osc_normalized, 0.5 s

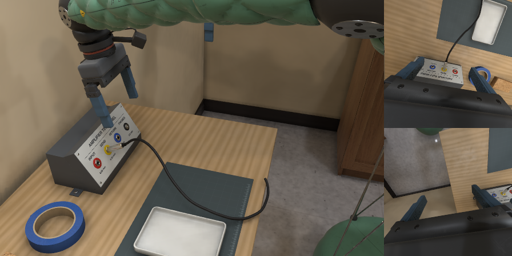R 671 102 274, 0 0 -100, 0 100 0, 110. L 801 395 191, -22 0 -97, 0 100 0, 110. Camera 455 978 601, 25 -78 -58, -95 -30 -1

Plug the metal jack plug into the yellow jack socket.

[0.002, 0.003, -0.002, 0.000, 0.000, 0.001, -1.00, -0.031, 0.005, 0.048, 0.000, 0.000, 0.001, -1.00]
